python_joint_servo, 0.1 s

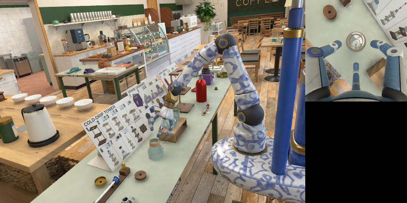R joints 40 21 42 122 18 26 53, 504 61 943, 30 35 -89, 37 -90 -22, 80, tips 0 -48 147, 42 24 147, -42 24 147. Torso joints 511. Base. Camera 5 980 1535, 46 -81 -36, -89 -45 -12
arm.servo_j([0.703, 0.358, 0.727, 2.137, 0.308, 0.447, 0.924])
arm.gripper.move(0.080)
arm.move_thumb(0.000, -0.048, 0.147)
arm.move_index(0.042, 0.024, 0.147)
arm.move_middle(-0.042, 0.024, 0.147)
torso.move(0.511)
base.move(0.000, 0.000, 0.000)

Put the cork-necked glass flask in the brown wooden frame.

arm.servo_j([0.634, 0.448, 0.682, 2.129, 0.276, 0.370, 0.943])
arm.move_thumb(0.000, -0.048, 0.146)
